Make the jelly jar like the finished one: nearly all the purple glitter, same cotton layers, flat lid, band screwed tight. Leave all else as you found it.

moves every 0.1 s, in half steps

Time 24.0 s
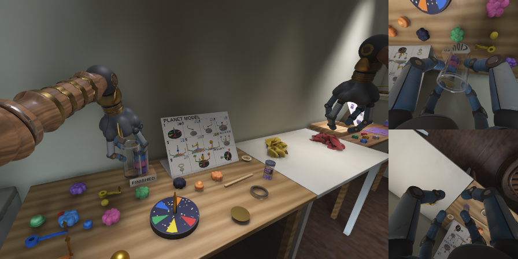C519 R650547420510597524406517470058t500461679i539500679m500539679r461500679e670511308 L445574404511592538461539417069t500547678i540500678m500457678r457501679e437519272

L625500505501534498500
L625502505501530498500
L625502505501528498500
L625504507499526497500
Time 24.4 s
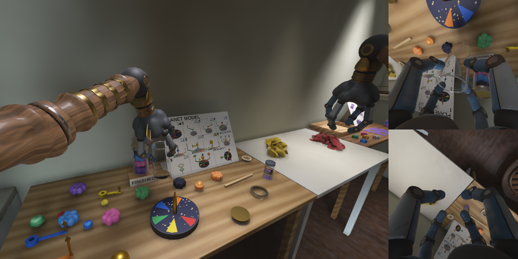C519 R650547420510597524406517470058t500461679i539500679m500539679r461500679e670511308 L474575405519592535443540428069t500547678i540500678m500457678r457501679e439520278

L624510508499522497500
L621514509501518498500
L622516508503516499500e551520537
L621518509502514501500
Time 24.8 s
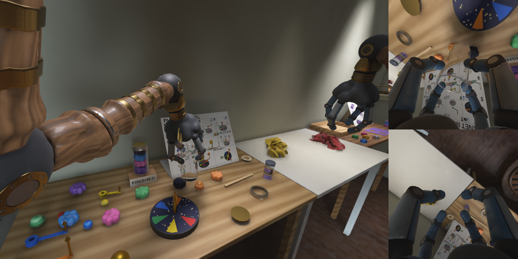C519 R650547421510597524406517470058t500461679i539500679m500539679r461500679e670511308 L502579408525592532434540436069t500547678i540500678m500457678r457501679e448523287

L621522509500510500500
L615522509501508498500
L604524508503508499500
L568530505503506499500i470502486m497530488r534499484
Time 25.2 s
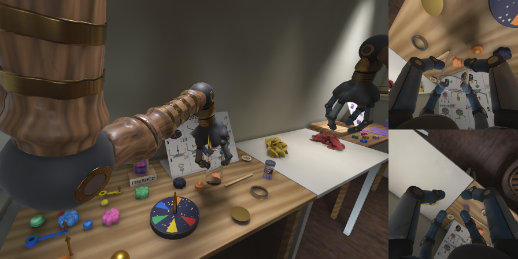C519 R650547421510597524406517470058t500461679i539500679m500539679r461500679e670511308 L526585410527592529429539441069t500547678i540500678m500457678r457501679e461527295

L527534499
L503522497
hold
L496498498
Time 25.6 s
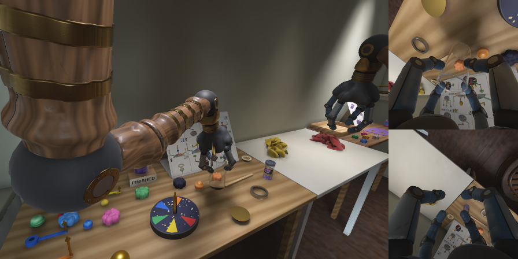C519 R650547420510597524406517470058t500461679i539500679m500539679r461500679e670511308 L528590410527592530430540441069t500547678i540500678m500457678r457501679e463527295

hold
hold
hold
hold
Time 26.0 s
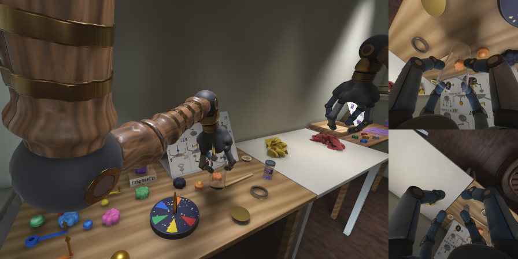C519 R650547421510597524406517470058t500461679i539500679m500539679r461500679e670511308 L528590411527591530430540441069t500547678i540500678m500457678r457501679e463527296

L495498496
hold
hold
hold
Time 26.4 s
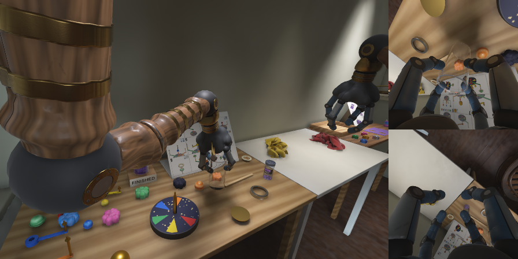C519 R650547420510597524406517470058t500461679i539500679m500539679r461500679e670511308 L528590410527591530430540441069t500547678i540500678m500457678r457501679e463527295

L497512497498500504500
L497526497497500507500
L499530497
L499528497t500482494i477502491m498523492r527500489
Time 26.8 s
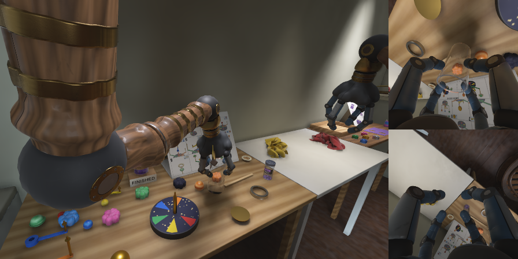C519 R650547421510597524406517470058t500461679i539500679m500539679r461500679e670511308 L527596410524593528428537441069t500547678i540500678m500457678r457501679e464527297

L497516497t500494498i492501497m499508498r509500497
Lt500501500i501500500m500499500r499500500
Lt500501500r499500500
Lt500501500i501500500m500499500r499500500
Lt500502500i502500500m500498500r499500500
